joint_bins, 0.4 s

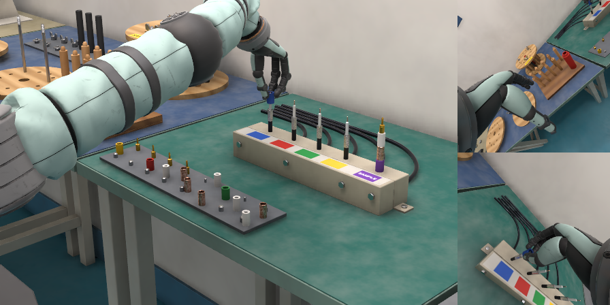R joints 115 24 -90 43 -118 73 -151, 728 -13 126, 0 0 -100, 100 0 0, 6, tips 13 31 104, 20 50 105, 5 50 105. L joints -14 93 74 107 140 -122 61, 373 466 290, 0 0 -100, -100 0 0, 81, tips 13 10 103, 18 -89 104, 3 -90 105. Torso joints 164. Base. Camera -185 -946 544, 61 70 -38, 75 -66 -2

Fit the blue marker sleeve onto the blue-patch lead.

113 126 124 134 121 113 146 0 128 128 128 128 128 128 128 128 128 128 128 128 128 128 128 128 255 128 128 128 128 128 128 128 128 128 128 128 128 128
